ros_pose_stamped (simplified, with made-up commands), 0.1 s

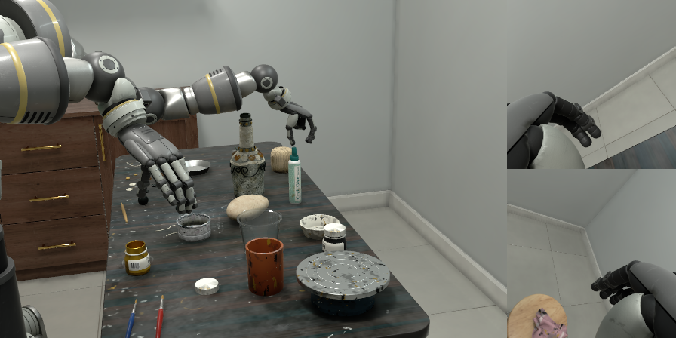R 598 7 1060, 0 0 -100, 100 0 0, 81, tips 13 -10 103, 18 89 104, 3 90 105, -11 90 102, -24 88 86. L 383 769 926, 0 0 -100, -53 -85 0, 35, tips 13 -16 104, 20 -63 105, 5 -63 105, -8 -34 53, -18 -34 48. Camera 1202 -620 1384, -55 78 -31, 82 56 -4
right_pose: {position: {x: 0.5978, y: 0.0074, z: 1.0596}, orientation: {x: 0.707, y: 0.707, z: 0.000, w: 0.000}}
right_gripper: {position: 0.0806}
right_thumb: {thumb_x: 0.0125, thumb_y: -0.0103, thumb_z: 0.1033}
right_index: {index_x: 0.0178, index_y: 0.0890, index_z: 0.1043}
right_middle: {middle_x: 0.0033, middle_y: 0.0896, middle_z: 0.1053}
right_ring: {ring_x: -0.0106, ring_y: 0.0899, ring_z: 0.1022}
right_little: {little_x: -0.0237, little_y: 0.0878, little_z: 0.0858}
left_pose: {position: {x: 0.3834, y: 0.7695, z: 0.9259}, orientation: {x: 0.961, y: -0.275, z: 0.001, w: 0.001}}
left_gripper: {position: 0.0348}
left_thumb: {thumb_x: 0.0126, thumb_y: -0.0156, thumb_z: 0.1040}
left_index: {index_x: 0.0197, index_y: -0.0633, index_z: 0.1052}
left_middle: {middle_x: 0.0053, middle_y: -0.0627, middle_z: 0.1049}
left_ring: {ring_x: -0.0080, ring_y: -0.0342, ring_z: 0.0531}
left_little: {little_x: -0.0181, little_y: -0.0337, little_z: 0.0476}

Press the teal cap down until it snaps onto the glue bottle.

right_pose: {position: {x: 0.5977, y: 0.0074, z: 1.0596}, orientation: {x: 0.708, y: 0.707, z: 0.000, w: 0.000}}
left_pose: {position: {x: 0.3847, y: 0.7713, z: 0.9262}, orientation: {x: 0.961, y: -0.275, z: 0.001, w: 0.000}}
left_gripper: {position: 0.0362}
left_thumb: {thumb_x: 0.0125, thumb_y: -0.0150, thumb_z: 0.1039}
left_index: {index_x: 0.0196, index_y: -0.0640, index_z: 0.1052}
left_middle: {middle_x: 0.0053, middle_y: -0.0640, middle_z: 0.1049}
left_ring: {ring_x: -0.0080, ring_y: -0.0343, ring_z: 0.0556}
left_little: {little_x: -0.0173, little_y: -0.0329, little_z: 0.0493}
